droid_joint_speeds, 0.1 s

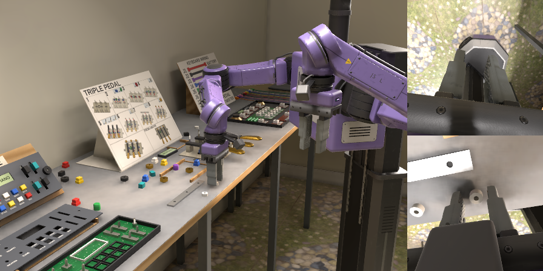R joints 84 20 84 101 52 100 -91, 426 6 20, 0 0 -100, -61 -79 0, 32. L joints 102 103 111 123 2 -164 -43, 309 441 264, 0 0 -100, 61 -79 0, 27. Torso joints 689. Base. Camera 736 1379 597, -19 -94 -30, -98 20 0

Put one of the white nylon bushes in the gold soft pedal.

[0.00, 0.01, -0.01, 0.00, 0.00, -0.01, 0.00, 0.65, 0.00, 0.00, 0.00, 0.00, 0.00, 0.00, 0.00, 0.71, 0.000, 0.000, 0.000, 0.00]
